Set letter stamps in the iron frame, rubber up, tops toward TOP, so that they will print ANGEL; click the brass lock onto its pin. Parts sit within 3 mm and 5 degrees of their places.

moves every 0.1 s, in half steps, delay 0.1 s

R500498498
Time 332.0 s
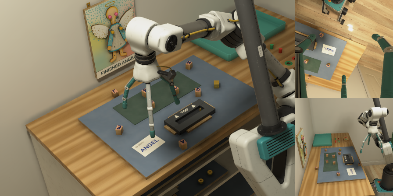C538 R485742542500600500414500448175t500404700i583548700m417548700e556700590

B501497505
B502491519
B505483537
B507475553
B509470563
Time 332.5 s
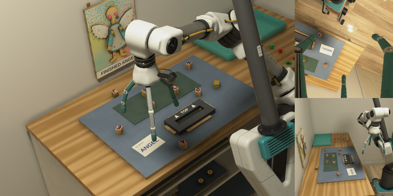C538 R485742536500600500420500441175t500404700i583548700m417548700e553700591

B509469566
B509471562
B507477552
B505484536
B503493517
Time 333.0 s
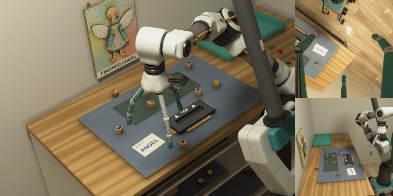C538 R491742527500600500433500426175t500404700i583548700m417548700e546700593

hold
hold
hold
hold
hold
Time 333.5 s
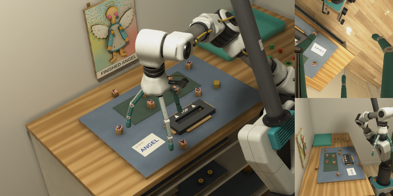C538 R491742526500600500433500426175t500404700i583548700m417548700e545700593

R493506523500510500500t500502500i498499500m502499500 B500500500
R482516551502522498500t500508500i493496500m507496500
R466528589503540496500t500512500i490494500m510494500
R454536615503554496500t500511500i490495500m510495500e503514566
R449540631503570495500t500511500i490495500m509495500e507514569
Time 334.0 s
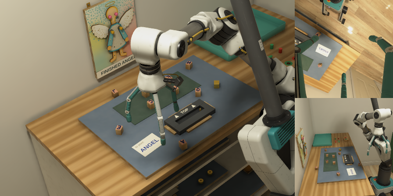C538 R486746539502600501420502439154t500417700i572542700m428542700e545702601

R448542638503582495500t500511500i491495500m509495500e507514565
R447542642504594493500t500511500i491494500m509494500e505514556
R445542644504600491500t500511500i491494500m509494500e502520549
R444542646502606490500t500511500i491494500m509494500e497522544
R445544644500610490500t500511500i490495500m510495500e494526542
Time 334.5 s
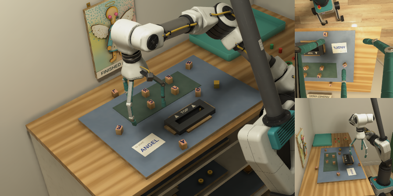C538 R474755569508600499400508502118t500435700i557533700m443533700e546705612

R447544644498616491500t500511500i490495500m510495500e489530543
R447544644498618491500t500511500i490494500m510495500e490532539
R447542644496620491500t500511500i490494500m510494500e488538538
R448542645493620493500t500512500i490494500m510494500e486538538
R450544645493622495500t500512500i490494500m510494500e488542540
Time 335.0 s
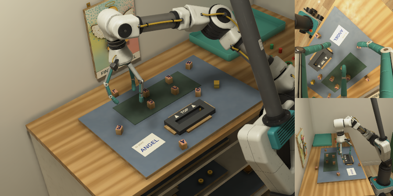C538 R463765599510599487438517577081t500454700i541524700m459524700e545711621

R450544647493620496500t500512500i490494500m510494500e488544540
R450546645490618498500t500512500i489494500m511494500e486544538
R451542643492616500500t500506500i490494500m510494500
R453542642491612502500t500505500i495497500m505497500
R453546642493606503500t500504499i496498499m504498499
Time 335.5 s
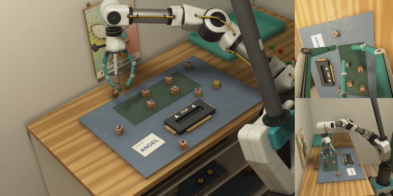C538 R451774630496597476518524595047t500470700i526515700m474515700e544720629

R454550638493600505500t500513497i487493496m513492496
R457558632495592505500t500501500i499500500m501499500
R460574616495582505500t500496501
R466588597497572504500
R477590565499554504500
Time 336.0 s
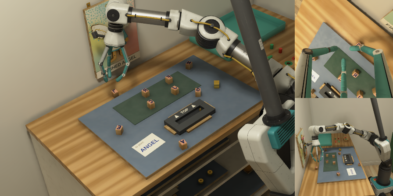C538 R440788657478595480572530563042t500472699i524514699m476514699e540731635

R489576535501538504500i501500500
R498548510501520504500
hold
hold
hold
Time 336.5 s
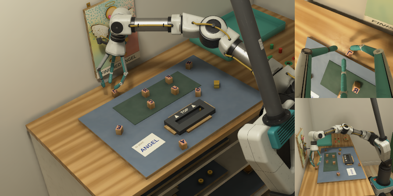C538 R438799662473595484581531550043t500472699i525514700m476514700e544733641

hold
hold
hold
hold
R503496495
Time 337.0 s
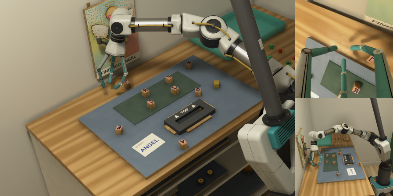C538 R438799662473595484581531550043t500472699i525514700m476514700e544733641

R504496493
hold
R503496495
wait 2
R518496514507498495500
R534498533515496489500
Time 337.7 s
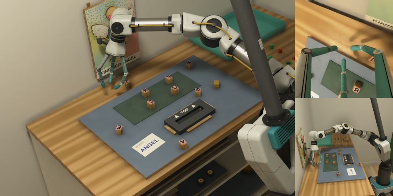C538 R438799662473595484581531550043t500472699i525514700m476514700e545732641

R552500555527492479500
R561504563534488474500e485502485
R552516555533488476500e486502487
R539526538528490483500e491502496
R523526519516494489500
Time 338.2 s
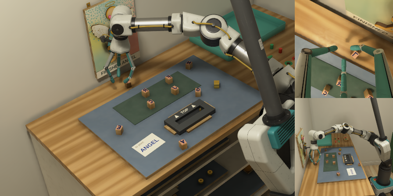C538 R449800675488599501580509559044t500472699i525514700m476514700e545730640

hold
hold
hold
hold
R501498496
R501498496t500501500i499499500m501499500
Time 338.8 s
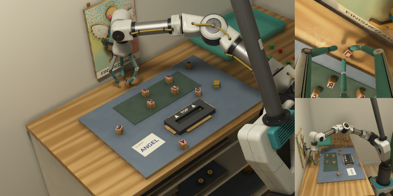C538 R451804677491599506579503561043t500472699i525514700m476514700e545730640

R503506495500500502500m501500500
R507516493i499500500
R507522493502500502500
R505522495t500503500i497499500m502498500
R503518496t500508500i493496500m507496500
R501512496t500503500i499499500m501499500
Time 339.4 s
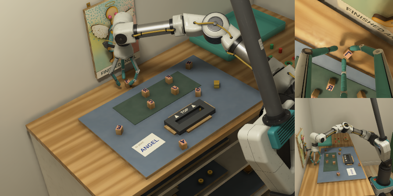C538 R452807676490599507579504561038t500475699i522513699m478513700e548730643

R503506496t500505499i494496498m507496498
Rt500509497i487493496m513493496
Rt500514496i482490494m518490494
hold
R500490498
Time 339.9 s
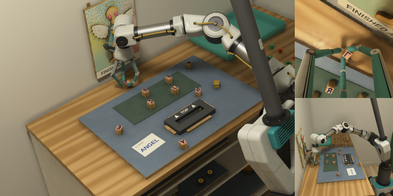C538 R452809676490599507579504561018t500490696i517505698m483505698e548730643

R501478496i484496495
R501458496
R501442496
R501436496e486496481
R501442496e486496479
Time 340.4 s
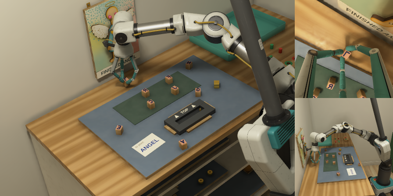C538 R452802676490599507579504561016t500492695i517503698m483504698e547728641

R503460496
R502480498500500500500
hold
hold
hold
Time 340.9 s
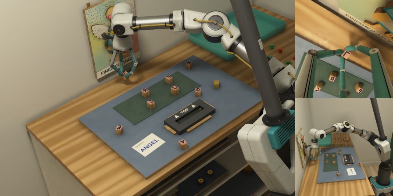C538 R452796677490599506579504561016t500492695i517503698m483504698e547727640

R514482482500484500500
R527470465502466500500
R551464441502438500500
R567470420504414503500e593448543
R573484413502396502500e600464549
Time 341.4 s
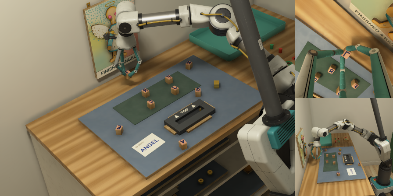C538 R458792669488599504558503581016t500492695i517503698m483504698e558719645

R573492413502388502500e592482549
R568496416502386502500e576500548
R565498421502384502500e564512546
R560498424501384504500e553520543
R557498428499384504500e543526539
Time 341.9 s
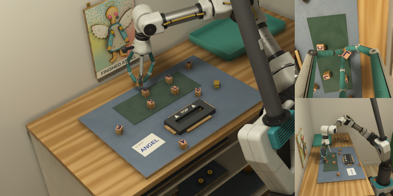C538 R473791651485599495479502598016t500492695i517503698m483504698e576716654

R557498430499384504500
R555498429497384504500
R555498429497384504500e514536529
R555498429498384502500e505534524
R555498427498384502500e502532519
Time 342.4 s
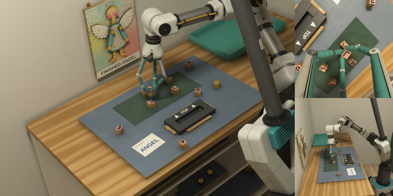C538 R485791636492598484413501548016t500492695i517503698m483504698e582722661

R556498424496384501500e493530515
R559500420496386501500e489528512
R562500415496386501500e484524509
R568500407496388499500e483518503
R568504407496396499500
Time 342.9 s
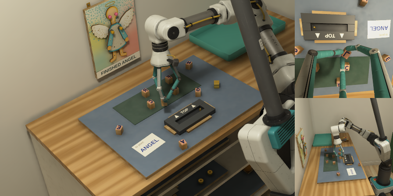C538 R499791619506598480406499467016t500492695i517503698m483504698e581727663

R559512420496416497500
R545518440496440497500
R527516465498466498500
hold
hold
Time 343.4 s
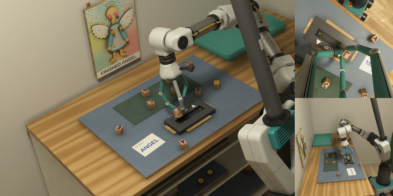C538 R508795608515597484428500431016t500492695i517503698m483504698e578729663

hold
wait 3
R496498497
hold
hold
hold
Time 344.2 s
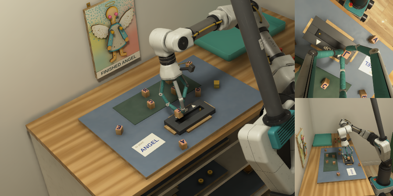C538 R508795608515597483428500431016t500492695i517503698m483504698e577729663

R500498498
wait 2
R505500497502500502500
R509502496503502505500
R509508496
R505514495
R501522496
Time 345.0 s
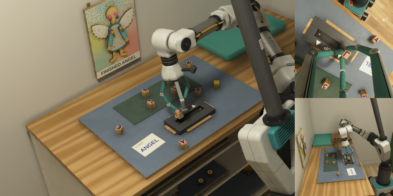C538 R509796608513598484427499431016t500492695i517503698m483504698e579729664

R499524496
R500520498e499510504
R500516498e501508504
R500512500e503506505
R498510500
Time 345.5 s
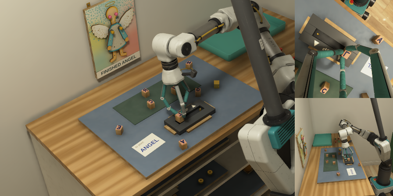C538 R509800608513598484427499431016t500492695i517503698m483504698e579731664

R498508500505500505500
R501506494511500508500
R504506489514500513500
R505508487516500513500i487498497m512497497
R502508490i496499499m504499499
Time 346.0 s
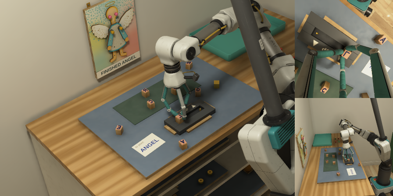C538 R509803607508599491427499431016t500492695i517503698m483504698e580730664

R502504492507500505500t500499500i501500500m500501500
Rt500498500i501501500m499501500
Rt500498500i501502500m499501500
Rt500497500i502502500m498501500
Rt500492501i504504500m496504500
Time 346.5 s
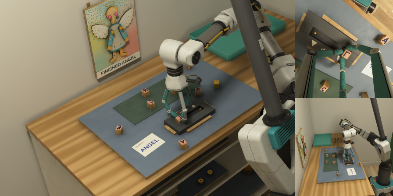C538 R509804607505600494427499431021t500489695i520504698m481505699e580729664

Rt500487503i505507501m494507501
Rt500487503i503507501m496506501
Rt500491502i502505501m498504500
Ri501503500m500502500
R496484497500502500500t500498501m500502500
